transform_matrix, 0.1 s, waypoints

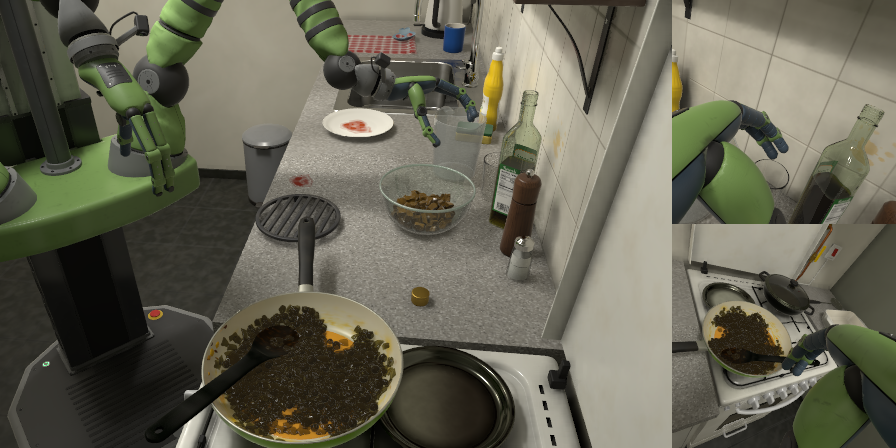R 521 12 280, 0 0 -100, 100 0 0, 118, tips 15 -28 141, 23 110 144, 6 110 144. L 587 621 195, 78 18 -60, 7 -98 -20, 100, tips 15 17 143, 23 -98 144, 6 -99 144. Camera 1277 -223 667, -66 51 -55, 62 78 0
right matrix: -0.001 1.000 -0.001 0.521 1.000 0.001 -0.002 0.012 -0.002 -0.001 -1.000 0.280; gripper: 0.118; thumb: 0.015 -0.028 0.141; index: 0.023 0.110 0.144; middle: 0.006 0.110 0.144
left matrix: 0.621 0.075 0.780 0.587 -0.110 -0.977 0.181 0.621 0.776 -0.198 -0.598 0.195; gripper: 0.100; thumb: 0.015 0.017 0.143; index: 0.023 -0.098 0.144; middle: 0.006 -0.099 0.144

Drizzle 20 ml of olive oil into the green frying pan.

right matrix: -0.002 1.000 -0.001 0.521 1.000 0.002 -0.001 0.013 -0.001 -0.001 -1.000 0.280
left matrix: 0.537 0.249 0.806 0.607 -0.011 -0.953 0.302 0.630 0.844 -0.171 -0.509 0.175; index: 0.023 -0.099 0.144; middle: 0.006 -0.098 0.144
